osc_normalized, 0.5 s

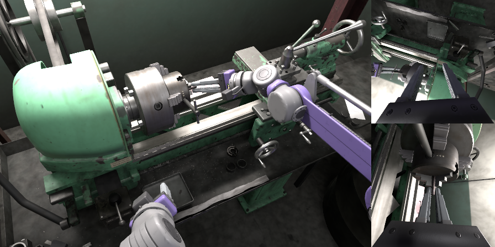R 742 -84 355, 67 57 -47, 57 0 82, 9. L 431 177 396, 62 -18 -77, -17 92 -35, 50. Camera 177 228 992, 55 -27 -79, -42 -91 2

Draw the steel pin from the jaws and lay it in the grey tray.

[0.001, -0.233, -0.002, 0.000, 0.000, 0.000, 1.00, 0.000, 0.000, 0.000, 0.000, 0.000, 0.000, -0.25]
